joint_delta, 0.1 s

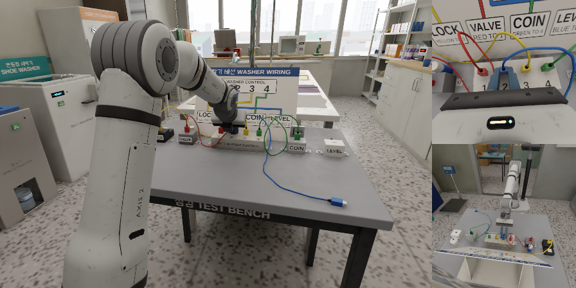R joints 13 19 97 12 19 -15, 719 -142 65, 70 -10 -70, -14 -99 0, 17. Torso joints 215. Camera -117 -192 373, 91 13 -40, 12 -99 -3

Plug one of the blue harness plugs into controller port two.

R500500497499504501483
